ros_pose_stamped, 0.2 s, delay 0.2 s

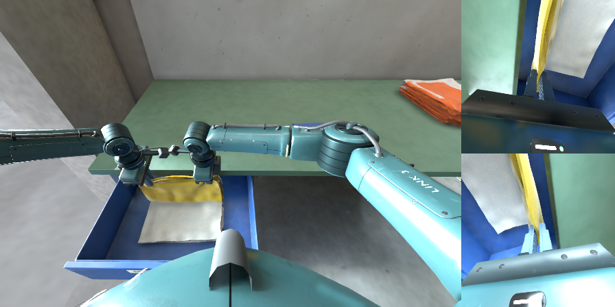R 471 72 805, 17 -1 -99, 99 -1 17, 7. L 465 265 803, 16 0 -99, -99 1 -16, 7. Base. Head 0 45. Camera 111 0 1284, 71 0 -71, 0 -100 0
right_pose: {position: {x: 0.4707, y: 0.0720, z: 0.8052}, orientation: {x: 0.710, y: 0.699, z: 0.057, w: 0.062}}
right_gripper: {position: 0.0074}
left_pose: {position: {x: 0.4648, y: 0.2652, z: 0.8032}, orientation: {x: -0.700, y: 0.709, z: -0.056, w: 0.060}}
left_gripper: {position: 0.0070}
base: {forward: 0.0000, left: 0.0000, turn_left: 0.000}
head: {pan: -0.001, tilt: 0.787}

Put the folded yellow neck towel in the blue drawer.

right_pose: {position: {x: 0.4501, y: 0.0718, z: 0.7754}, orientation: {x: 0.709, y: 0.697, z: 0.070, w: 0.078}}
right_gripper: {position: 0.0054}
left_pose: {position: {x: 0.4444, y: 0.2659, z: 0.7751}, orientation: {x: -0.699, y: 0.708, z: -0.071, w: 0.073}}
left_gripper: {position: 0.0043}
base: {forward: -0.0002, left: 0.0000, turn_left: 0.000}
head: {pan: -0.001, tilt: 0.786}
